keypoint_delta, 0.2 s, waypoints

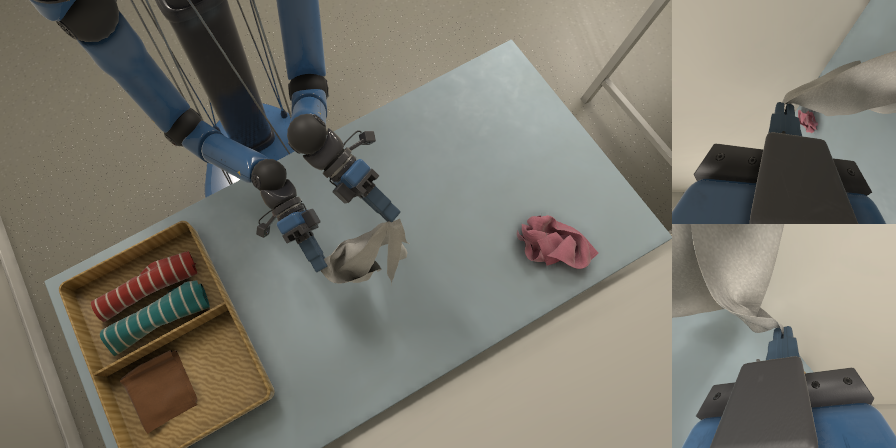R -81 1087 265, 49 25 -83, -25 -88 -41, 2. L 66 955 334, 71 39 -59, -29 92 25, 2. Base. Camera 1318, -4 95 31, 100 4 0

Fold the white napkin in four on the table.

R495469501495510503501517506 L521512524481508487483500482 B500500500
